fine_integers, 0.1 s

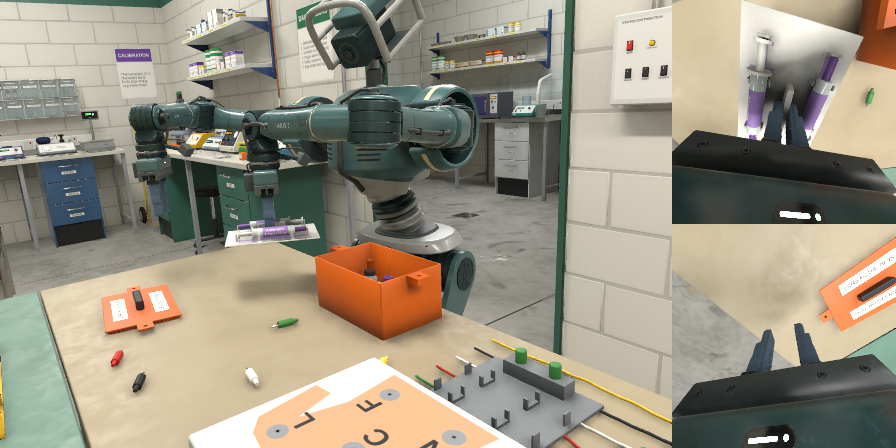R 479 -283 167, -1 0 -100, 65 76 -1, 30. L 366 -13 137, 2 0 -100, 58 82 1, 7. Base. Camera 971 850 383, -66 -71 -24, -72 69 -7
47876,-28326,16735,-10867,-29435,77,2969,36642,-1294,13741,9491,29795,85,718,0,0,0

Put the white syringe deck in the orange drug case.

47863,-28302,16727,-10868,-29438,87,2969,37119,3823,14041,12965,28553,183,0,1,-4,0
